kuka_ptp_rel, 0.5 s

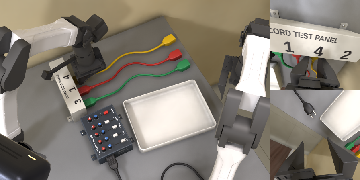R joints 1 26 73 81 89 -1, 400 -292 118, -1 2 -100, -3 100 2, 75. L joints 19 19 103 55 88 -28, 366 208 27, 3 -5 -100, 74 67 -1, 25. Camera -198 -225 1120, 46 19 -87, 33 -94 -3

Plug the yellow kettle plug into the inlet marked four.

L: PTP_REL {A1 -0.84, A2 0.00, A3 -0.09, A4 -0.35, A5 0.12, A6 3.95}
L: GRIP(14.6)
